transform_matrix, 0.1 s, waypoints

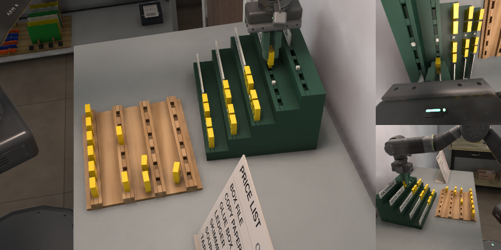R 678 -349 182, 0 0 -100, -87 49 0, 11. Base. Camera 49 -1020 901, 36 60 -72, 82 -57 -6
matrix: -0.493 -0.870 -0.003 0.678 -0.870 0.493 -0.001 -0.349 0.003 0.002 -1.000 0.182; gripper: 0.011
base: 0.000 0.000 0.000

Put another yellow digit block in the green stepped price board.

matrix: -0.493 -0.870 -0.008 0.677 -0.870 0.493 0.000 -0.349 0.004 0.007 -1.000 0.169; gripper: 0.000
